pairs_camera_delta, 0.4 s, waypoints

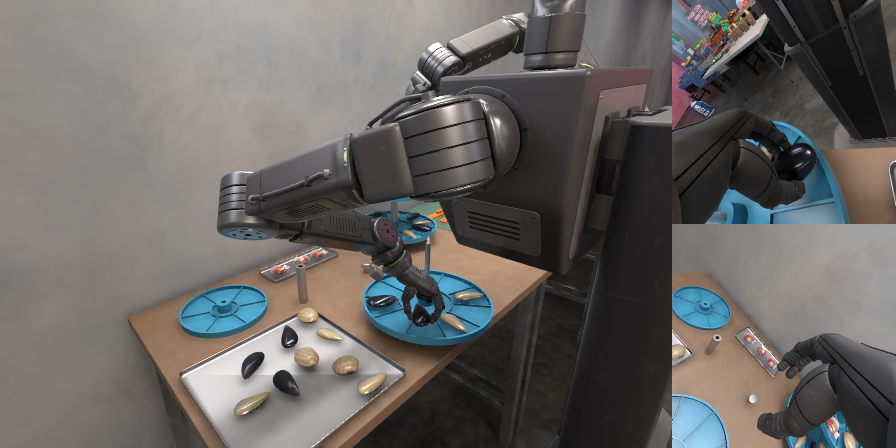R 137 -173 872, 5 93 35, -78 -19 59, 49, tips 13 9 104, 20 70 105, 5 70 105, -8 34 55, -18 33 50. L 183 198 798, 4 94 35, -98 -3 20, 30, tips 12 -18 104, 19 -61 105, 5 -60 105, -8 -35 48, -18 -34 43. Base. Camera 566, -5 -93 -35

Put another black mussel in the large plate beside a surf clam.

R: position x=+0 y=+0 z=+0 rotation rx=+0.1 ry=+0.9 rz=+0.2 grip=-1 thumb thumb_x=-1 thumb_y=+1 thumb_z=+0 index index_x=+0 index_y=+0 index_z=+0 middle middle_x=+0 middle_y=+0 middle_z=+0 ring ring_x=+0 ring_y=+0 ring_z=+0 little little_x=+0 little_y=+0 little_z=+0 | L: position x=+16 y=+10 z=+16 rotation rx=+0.8 ry=+3.1 rz=+1.1 grip=-14 thumb thumb_x=+0 thumb_y=-11 thumb_z=-2 index index_x=-1 index_y=+5 index_z=-1 middle middle_x=+0 middle_y=+5 middle_z=-1 ring ring_x=+0 ring_y=+0 ring_z=+1 little little_x=+0 little_y=+0 little_z=+0 | base forward=+0 left=+0 turn_left=+0.0
